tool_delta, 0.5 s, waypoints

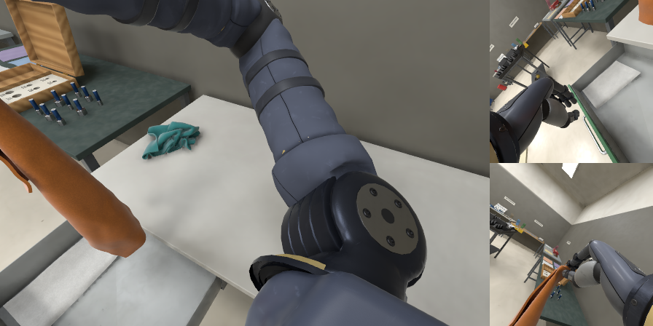R -337 35 283, -65 64 41, -54 -77 34, 0, tips 20 37 124, 22 51 126, 7 47 124, -13 47 122, -28 49 109. L -473 460 70, -7 100 6, 77 9 -63, 13, tips 15 -33 124, 21 -60 125, 4 -61 125, -12 -61 122, -28 -63 109. Base. Head -58 44. Camera 1422, 0 70 72, 100 0 0

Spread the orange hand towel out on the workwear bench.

R500500500t501538479i496475488m497492494r500500500l500501500 L500500500500500500501t500500500i500500500m500500500l500499500 B500500492 E501500
